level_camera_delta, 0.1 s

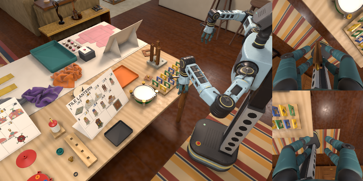R 576 881 1415, -1 100 0, 72 1 70, 36, tips 19 -26 131, 19 26 131, -19 26 131, -19 -25 131. L 279 891 852, 0 100 0, -1 0 100, 36, tips 19 26 131, 19 -26 131, -19 -15 130, -19 16 130. Base. Camera 1157, -1 72 69, 100 1 0

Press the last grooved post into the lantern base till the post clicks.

R498500498500500500501t500500500i500500500m500499500r500500500 L498501498500500500499t500500500i500500500m500516493r500484493 B500489508
